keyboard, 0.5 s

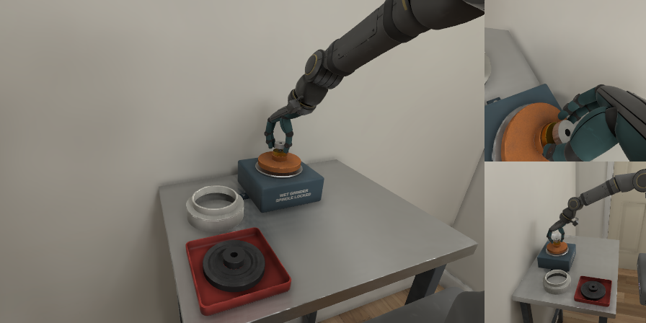R 96 242 639, 3 100 -2, -61 3 79, 35, tips 12 15 104, 18 63 106, 3 63 105. Base. Camera 374, 1 41 91, 100 -2 0

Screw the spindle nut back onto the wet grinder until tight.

> d2 r1 i4 q55
